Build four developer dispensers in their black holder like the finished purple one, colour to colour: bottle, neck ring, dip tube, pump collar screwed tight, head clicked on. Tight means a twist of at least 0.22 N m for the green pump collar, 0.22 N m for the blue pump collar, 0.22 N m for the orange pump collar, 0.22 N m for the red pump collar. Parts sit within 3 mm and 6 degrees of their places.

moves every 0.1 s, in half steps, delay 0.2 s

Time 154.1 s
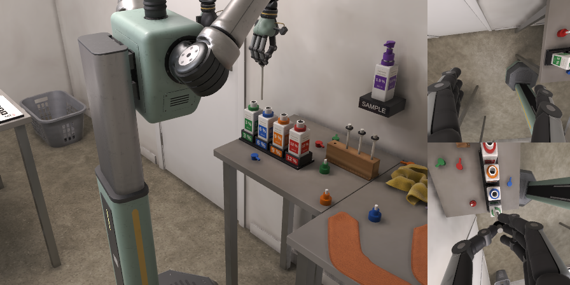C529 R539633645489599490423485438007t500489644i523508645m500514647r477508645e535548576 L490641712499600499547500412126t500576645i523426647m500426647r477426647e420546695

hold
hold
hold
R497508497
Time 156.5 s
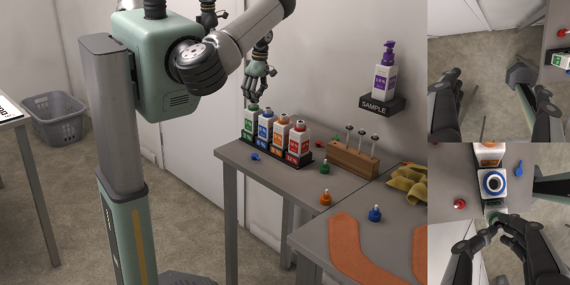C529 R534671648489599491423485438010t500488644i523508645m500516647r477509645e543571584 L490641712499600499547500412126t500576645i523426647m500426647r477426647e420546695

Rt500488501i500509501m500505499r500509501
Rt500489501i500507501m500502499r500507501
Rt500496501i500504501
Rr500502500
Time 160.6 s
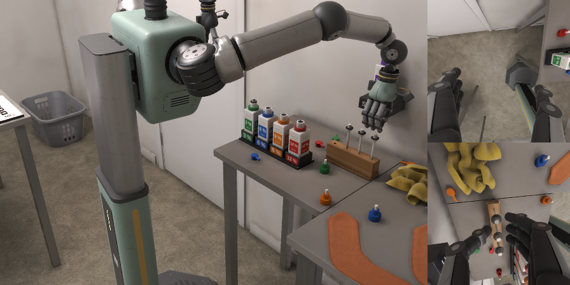C529 R626667576491599492423488438025t500478645i523520646m500520646r477520646e569574543 L490641711499600499547500412126t500576645i523426647m500426647r477426647e420546695

R497498497
hold
hold
R497508497t500502500i500499500m500499500r500499500
R497518497t500505500i500495500m500495500r500496500
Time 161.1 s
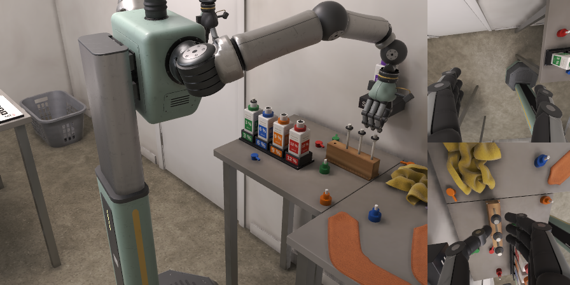C529 R626667576491599492423488438025t500478645i523520646m500520646r477520646e569574542 L490641711499600499547500412126t500576645i523426647m500426647r477426647e420546695

R499530498
R499534498t500505500i500495500m500495500r500496500e507536506
R499530498t500505500i500495500m500495500r500496500e506534504
R499518496t500505500i500495500m500495500r500496500
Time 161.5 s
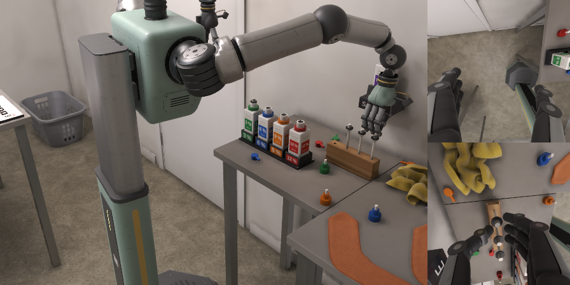C529 R626672576491599492423488438017t500482645i523516646m500517646r477516646e570576543 L490641711499600499547500412126t500576645i523426647m500426647r477426647e420546695

R497508497t500505500i500496500m500495500r500496500
Rt500501500i500501500m500499500r500501500
Rt500503499i500500499m500498499r500500499
R497500497t500506497i500498499m500496498r500498499
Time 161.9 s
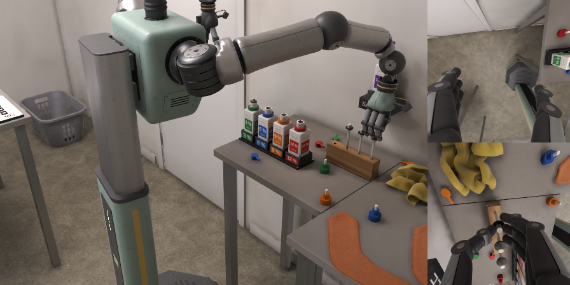C529 R626675576491599492423488438010t500486645i523511646m500514647r477512646e571580543 L490641711499600499547500412126t500576645i523426647m500426647r477426647e420546695

R497492497t500508497i500496499m500495498r500497499
R497480497t500506497i500497499
R497460497t500506498m500493498r500498500
R497442497t500504499m500493498
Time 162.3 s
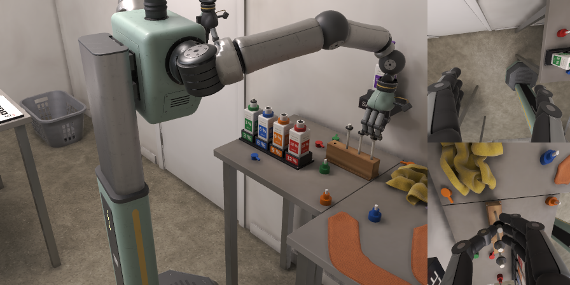C529 R626674576491599492423488438008t500489644i523509645m500514647r477511645e571580543 L490641711499600499547500412126t500576645i523426647m500426647r477426647e420547695

R497432497t500501500i500501501m500494499r500500501
R497434497m500495498r500501500
R499450496
R499468496r500501500
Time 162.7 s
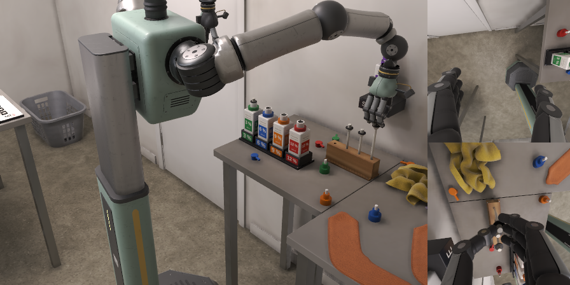C529 R626662576491599493423488438008t500488644i523509645m500514647r477510646e569574543 L490641711499600499547500412126t500576645i523426647m500426647r477426647e420546695

hold
hold
R497500497
R497498497
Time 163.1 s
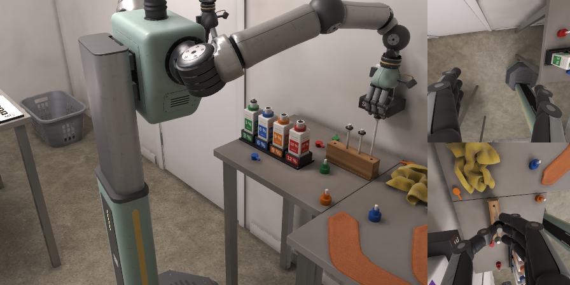C529 R626656576491599492423488438008t500488645i523510646m500514647r477511646e568570544 L490641712499600499547500412126t500576645i523426647m500426647r477426647e420547695

R494496496
R487490499
R477480500
R458462503
R441444508502500499500
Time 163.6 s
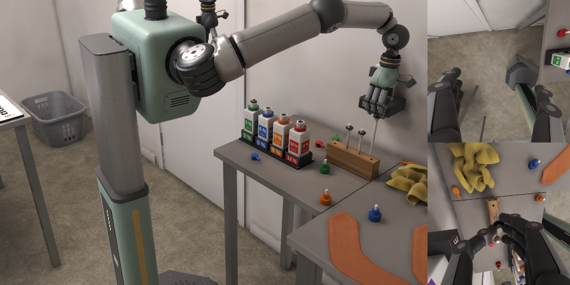C529 R625655577491599492423488438008t500488645i523510646m500514647r477511646e568569543 L490641711499600499547500412126t500576645i523426647m500426647r477426647e420547695

R427432511e479438461
R421430513e471436470
R419436518500500500500t500503499e469440480
R417444523i500499500r500499500e471450486
